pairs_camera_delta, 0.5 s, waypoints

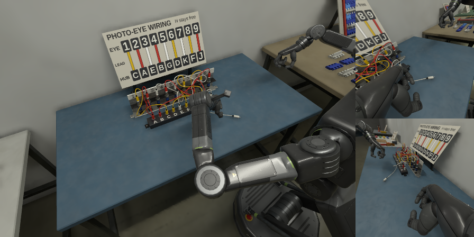R 583 -276 1045, -9 93 36, -95 -19 25, 9, tips 17 30 106, 18 64 107, 6 44 74, -10 40 66, -21 39 60. L 213 -31 909, 52 61 60, -10 74 -66, 12, tips 18 -28 106, 18 -66 108, 7 -44 74, -10 -40 66, -21 -39 59. Base. Camera 785, -6 -67 -74

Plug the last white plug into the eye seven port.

R: position x=+0 y=+0 z=+1 rotation rx=-0.1 ry=+0.0 rz=+0.0 thumb thumb_x=+0 thumb_y=+0 thumb_z=+0 index index_x=+0 index_y=-1 index_z=+0 middle middle_x=+0 middle_y=+0 middle_z=+0 ring ring_x=+0 ring_y=+0 ring_z=+0 little little_x=+0 little_y=+0 little_z=+0 | L: position x=+86 y=+0 z=+99 rotation rx=+0.7 ry=+7.9 rz=+8.6 grip=-1 thumb thumb_x=+0 thumb_y=+0 thumb_z=+0 index index_x=+0 index_y=+0 index_z=+0 middle middle_x=+0 middle_y=+0 middle_z=-1 ring ring_x=+0 ring_y=+0 ring_z=-1 little little_x=+0 little_y=+0 little_z=+0 | base forward=+0 left=+0 turn_left=+0.0
